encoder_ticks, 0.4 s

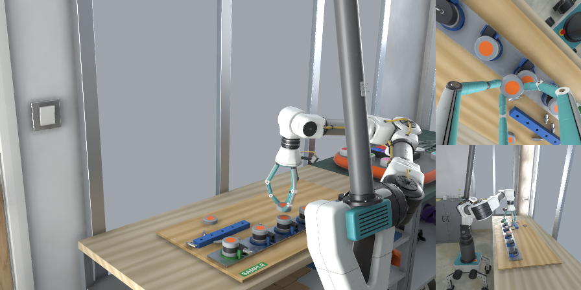R joints 124 59 -89 133 109 -95 -30, 492 -198 94, 5 3 -100, -26 97 1, 38, tips 0 -21 196, 19 29 198, -21 -2 195. Torso joints 193. Base. Camera -599 903 742, 77 -58 -28, -60 -80 1
3454,2724,1038,3565,3287,972,1709,38,0,-21,196,19,29,198,-21,-2,195,193,0,0,2048

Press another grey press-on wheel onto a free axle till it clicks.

3429,2892,1062,3538,3268,911,1437,51,0,19,179,-23,-35,162,35,4,172,194,0,0,2048
